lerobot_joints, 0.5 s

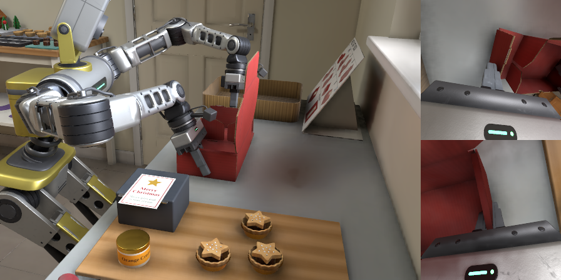R joints 110 49 -105 126 -107 81 -92, 439 -181 24, 45 -9 -89, -18 -98 1, 9. L joints 117 34 -114 83 126 -77 31, 498 135 71, -3 -26 -97, -17 -95 26, 0. Torso joints 221. Base. Camera 508 -1034 480, -6 91 -40, 100 8 2
{"right_j1.pos": 109.7, "right_j2.pos": 48.9, "right_j3.pos": -104.7, "right_j4.pos": 125.6, "right_j5.pos": -106.8, "right_j6.pos": 81.5, "right_j7.pos": -91.8, "right_grip.pos": 8, "left_j1.pos": 117.3, "left_j2.pos": 33.9, "left_j3.pos": -113.7, "left_j4.pos": 82.8, "left_j5.pos": 125.6, "left_j6.pos": -76.9, "left_j7.pos": 31.2, "left_grip.pos": 0, "t1.pos": 221.1, "forward.pos": 0.0, "left.pos": 0.0, "turn_left.pos": 0.0}

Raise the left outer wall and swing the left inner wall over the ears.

{"right_j1.pos": 109.4, "right_j2.pos": 48.7, "right_j3.pos": -104.9, "right_j4.pos": 125.6, "right_j5.pos": -107.5, "right_j6.pos": 81.1, "right_j7.pos": -91.4, "right_grip.pos": 0, "left_j1.pos": 125.4, "left_j2.pos": 19.4, "left_j3.pos": -114.4, "left_j4.pos": 81.9, "left_j5.pos": 123.6, "left_j6.pos": -80.1, "left_j7.pos": 43.8, "left_grip.pos": 0, "t1.pos": 221.9, "forward.pos": 0.0, "left.pos": 0.0, "turn_left.pos": 0.0}
